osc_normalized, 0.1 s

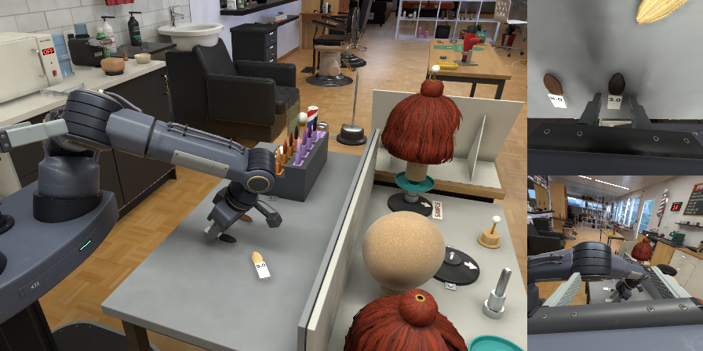R 342 -89 358, 29 95 -7, 93 -27 24, 110. L 463 183 17, -52 9 -85, -18 -98 0, 42. Base. Camera 836 -460 559, -32 82 -48, 93 36 -2

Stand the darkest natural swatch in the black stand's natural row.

[0.000, 0.000, 0.000, 0.000, 0.000, 0.000, -1.00, 0.001, -0.001, -0.002, 0.000, 0.000, 0.000, 0.97, 0.000, 0.000, 0.000]
